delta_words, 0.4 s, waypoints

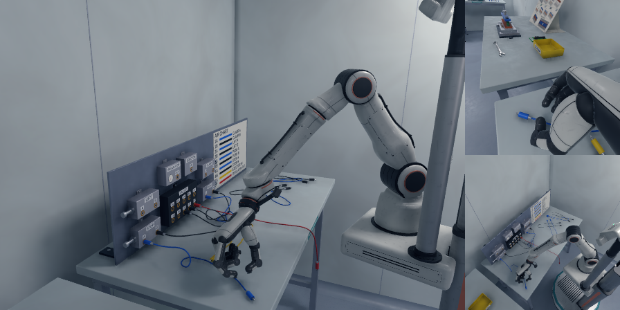R 31 582 869, 22 87 -44, -89 0 -45, 12, tips 24 43 154, 24 91 157, 9 62 105, -14 57 93, -30 55 85. Base. Camera 1471, 0 26 97, 100 -1 0

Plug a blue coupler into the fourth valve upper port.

R right 11 down 8 near 22 tipaway 0 open 1t500500500i500500500m500500500r500500500l500500500 B500500500
